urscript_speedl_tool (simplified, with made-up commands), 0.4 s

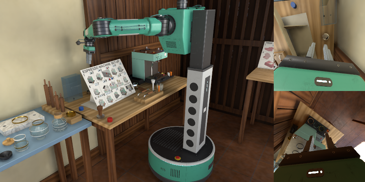R 240 223 2166, 0 100 0, 99 0 10, 40. L -372 353 1580, -11 99 -7, -57 -1 82, 29. Base. Camera 628, -1 35 94, 100 2 0

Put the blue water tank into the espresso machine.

right: speedl(in_tool([-0.001, 0.000, 0.000, 0.00, 0.00, 0.00]), a=5)
right: rq_move(163)
left: speedl(in_tool([0.205, -0.007, 0.065, 0.05, -0.22, -0.49]), a=5)
left: rq_move(189)
set_base([0.000, 0.000, 0.000])
